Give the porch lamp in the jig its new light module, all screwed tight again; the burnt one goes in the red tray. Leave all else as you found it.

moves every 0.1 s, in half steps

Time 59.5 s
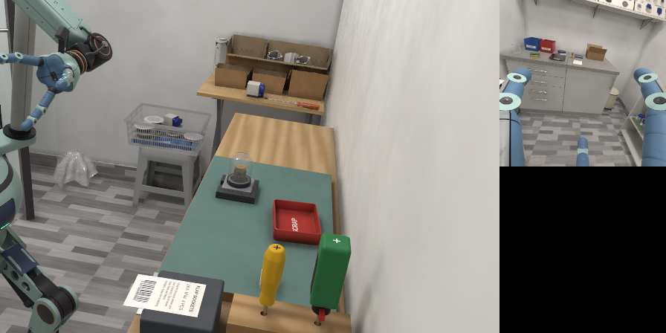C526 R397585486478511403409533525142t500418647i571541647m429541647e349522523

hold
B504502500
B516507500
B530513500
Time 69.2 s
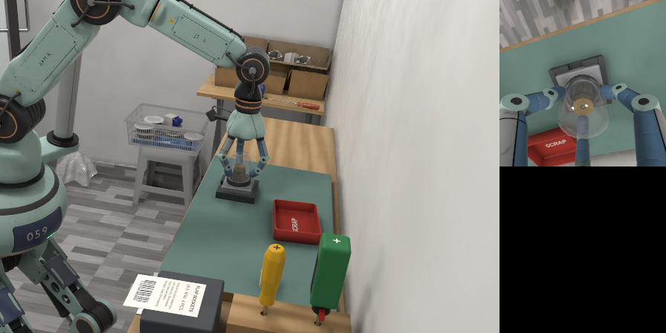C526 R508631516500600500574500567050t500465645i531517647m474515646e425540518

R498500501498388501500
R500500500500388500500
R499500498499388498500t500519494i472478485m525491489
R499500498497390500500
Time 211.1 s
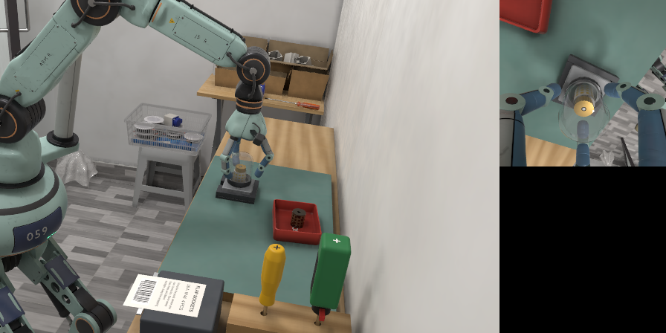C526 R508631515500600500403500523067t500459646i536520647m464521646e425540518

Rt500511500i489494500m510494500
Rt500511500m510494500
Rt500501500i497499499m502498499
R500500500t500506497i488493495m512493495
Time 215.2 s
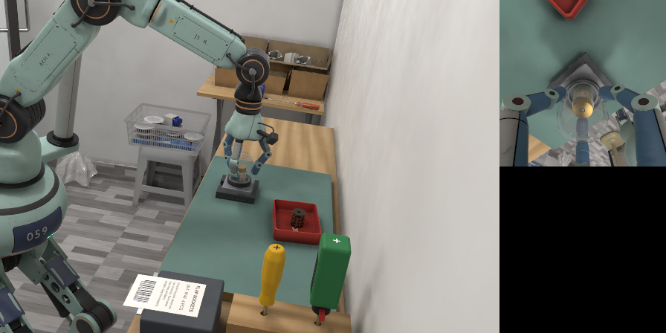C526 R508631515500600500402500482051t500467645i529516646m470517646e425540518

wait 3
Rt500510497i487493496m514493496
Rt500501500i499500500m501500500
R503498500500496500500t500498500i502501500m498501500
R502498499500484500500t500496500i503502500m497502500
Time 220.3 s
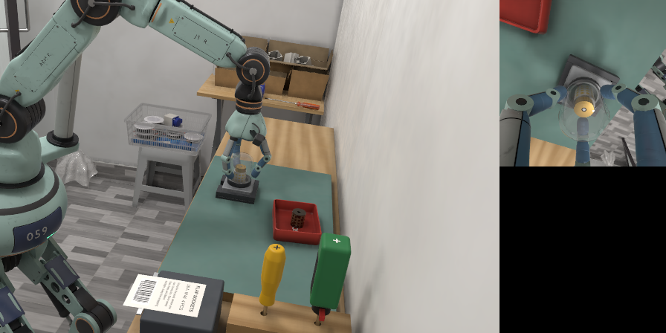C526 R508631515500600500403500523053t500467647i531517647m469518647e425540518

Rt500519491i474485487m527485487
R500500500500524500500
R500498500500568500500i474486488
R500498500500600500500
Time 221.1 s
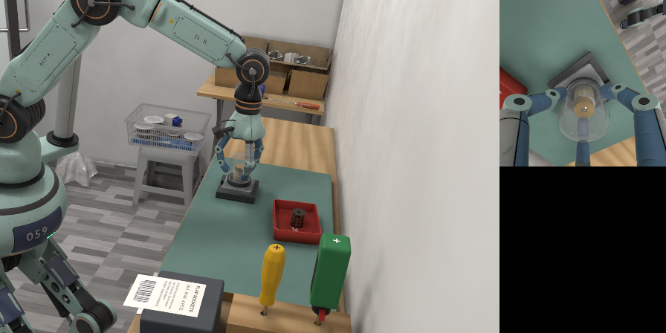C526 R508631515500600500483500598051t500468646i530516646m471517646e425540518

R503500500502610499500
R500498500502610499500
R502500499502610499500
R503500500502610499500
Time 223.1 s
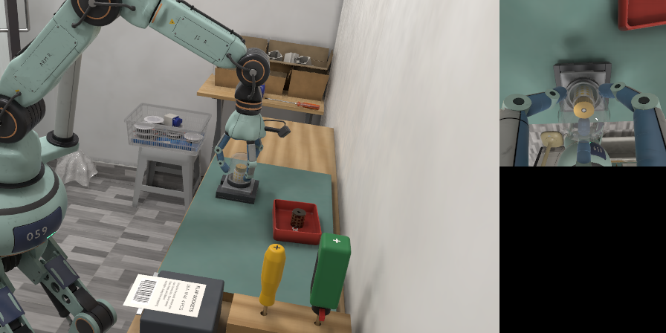C526 R508631516499600500430500429051t500468645i532513646m473520646e425540518

R502500496499544498500
Rt500518494i468496488m520478489
Ri467499488m518476490
Ri466500488m517475490
Rt500509497i482498495m511490496
Rt500500499i500499500m501500500
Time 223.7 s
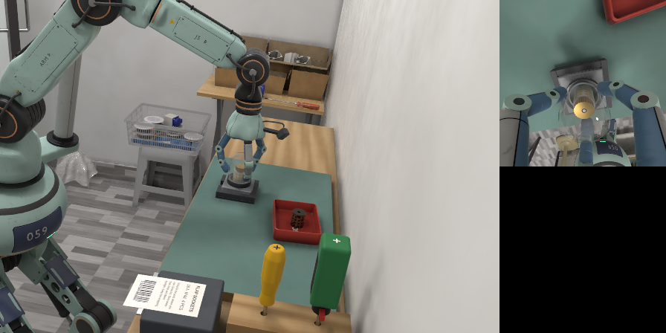C526 R508631516500600500423500436051t500468645i533511646m474523645e425540518

R502498496t500498500i502501500m499501500
R500494497500502500500t500496500i504503500m497501500
R499482498t500490500i509508500m491502500
R499460498t500476501i516515501m478508500
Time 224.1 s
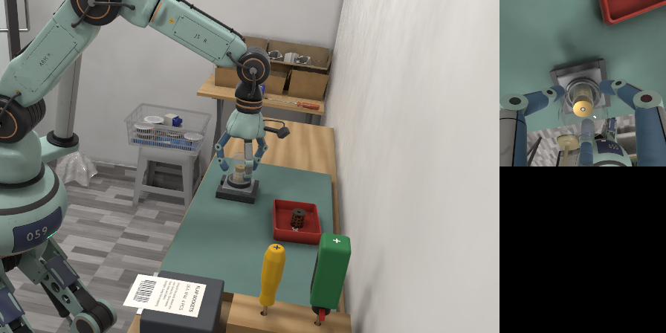C526 R508630515500600500422500437062t500462646i537513646m470525646e425540518

R496452501501500492500t500480501i514514501m480506501
R487458503502502478500i508510500m487503500
R477464503502502468500t500497500m495499500
R473466501501502463500
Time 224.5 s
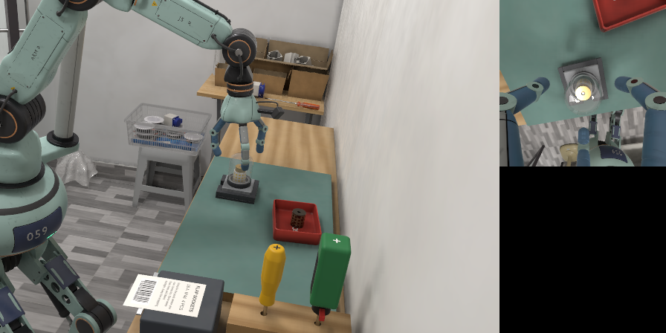C526 R506620516514599501423512438099t500442647i550528647m450530647e413532518

R471466503501502463500i500501500
R468468502502504465500i500501500
R467468503502504465500
R467468503501504463500
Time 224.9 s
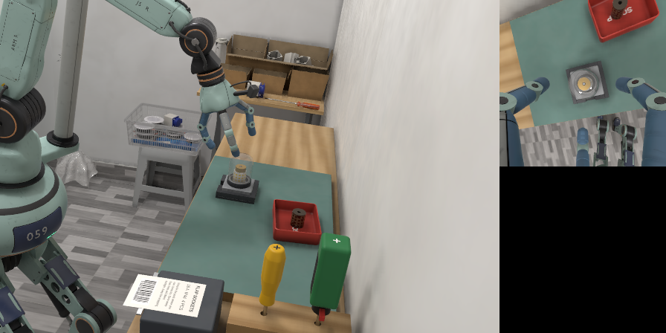C526 R500613516541591501427533440100t500442647i550529647m450529647e393524519

R468468505501504463500
R467470503501504466500
R467472503501504466500
R468472505500502464500
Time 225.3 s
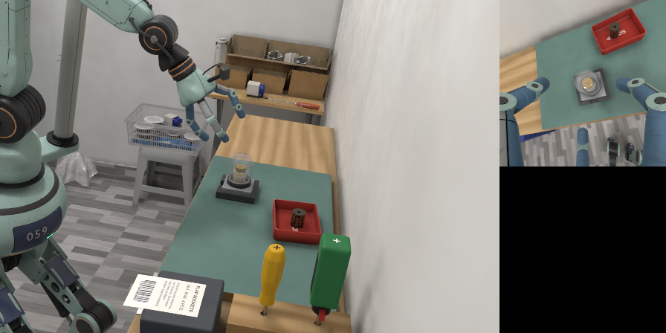C526 R494606517564577500437552443100t500442647i550529647m450529647e374521520

R470472504500504464500
R475476507502502468500
R481482505502502473500
R490490500500502484500
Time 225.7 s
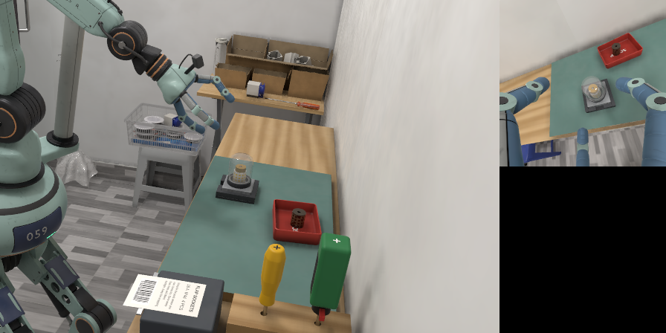C526 R489600518581559499451566444100t500442647i550529647m450529647e361521521

hold
hold
R500502500
hold
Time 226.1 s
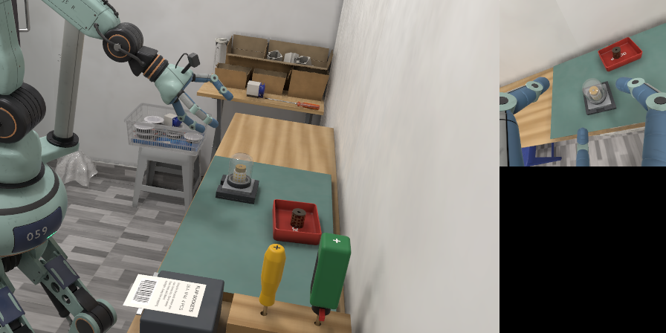C526 R488599518582557499452568444100t500442647i550529647m450529647e360521521

hold
hold
hold
hold
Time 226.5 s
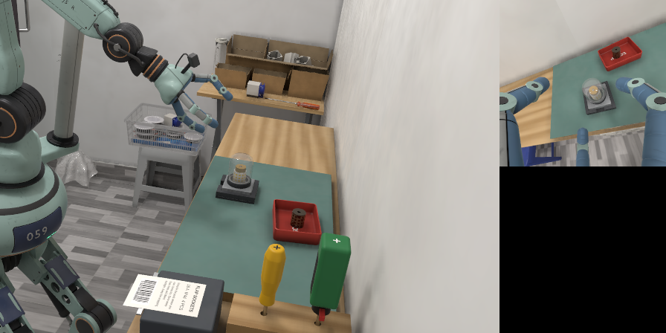C526 R488599518582557499452568444100t500442647i550529647m450529647e360521521

hold
hold
hold
hold
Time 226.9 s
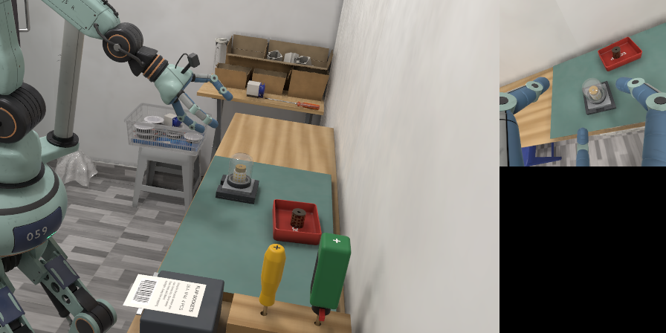C526 R488599518582557499452568444100t500442647i550529647m450529647e360521521

done
